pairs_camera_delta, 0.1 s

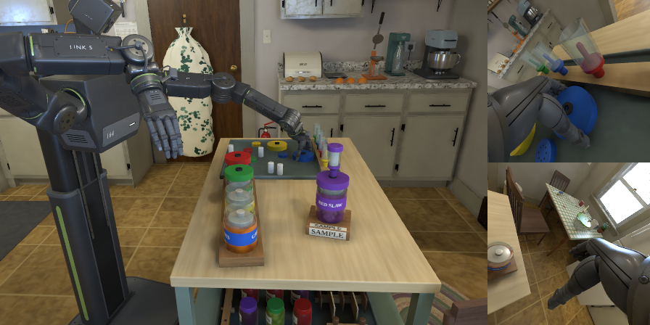R -161 -38 763, 3 92 40, 55 32 -77, 81, tips 13 -10 103, 18 89 104, 3 90 105, -11 90 102, -24 88 86. L 252 -30 1502, 2 92 40, -62 32 -71, 81, tips 12 11 103, 18 -90 104, 3 -88 105, -10 -87 102, -24 -86 87. Base. Camera 1447, -2 -92 -39

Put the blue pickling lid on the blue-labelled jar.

R: position x=+0 y=+0 z=+0 | L: position x=+0 y=+1 z=+0 grip=-7 thumb thumb_x=+0 thumb_y=-4 thumb_z=+1 index index_x=-1 index_y=+2 index_z=+0 middle middle_x=+0 middle_y=+0 middle_z=+0 ring ring_x=+0 ring_y=+4 ring_z=+0 little little_x=+0 little_y=+2 little_z=+1 | base forward=+0 left=+0 turn_left=+0.0
